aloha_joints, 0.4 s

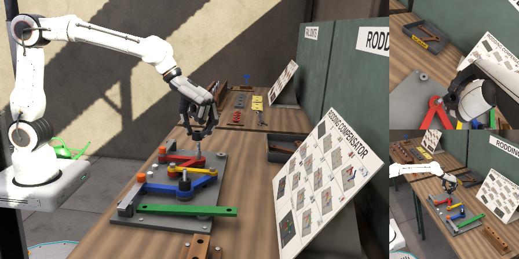R joints -2 3 101 -17 47 -6, 657 28 1000, -1 -1 -100, 100 -4 -1, 26, tips 22 43 176, 34 90 178, 9 91 178, -14 61 80, -31 59 72. Torso joints 378. Base. Camera 794 -997 1341, -13 94 -31, 99 14 2
[-0.030, 0.047, 1.759, -0.292, 0.814, -0.097, 0.19, 0.022, 0.043, 0.176, 0.034, 0.090, 0.178, 0.009, 0.091, 0.178, -0.014, 0.061, 0.080, -0.031, 0.059, 0.072, 0.378, 0.000, 0.000, 0.000]

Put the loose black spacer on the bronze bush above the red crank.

[-0.049, 0.060, 1.764, -0.294, 0.786, -0.062, 0.08, 0.023, 0.061, 0.172, 0.033, 0.082, 0.176, 0.009, 0.081, 0.174, -0.014, 0.062, 0.079, -0.031, 0.059, 0.072, 0.378, 0.000, 0.000, 0.000]
